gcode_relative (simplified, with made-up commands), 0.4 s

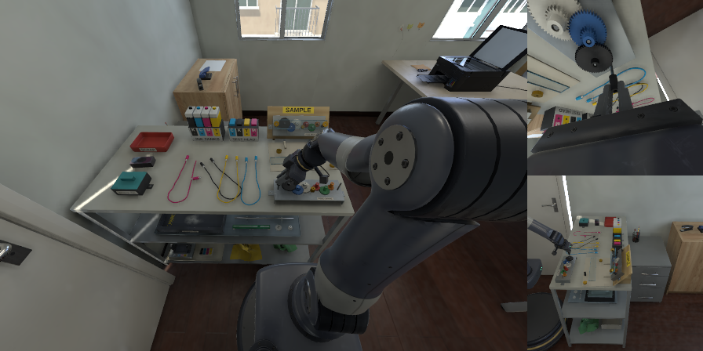R 421 93 93, 14 52 -85, -97 26 0, 13. Base. Head 0 50. Camera 17 154 594, 64 0 -77, 0 -100 0

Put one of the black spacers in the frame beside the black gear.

G91 G1 X-0.6 Y1.9 Z-1.1 A0.1 B-0.4 C0.0 S0.1
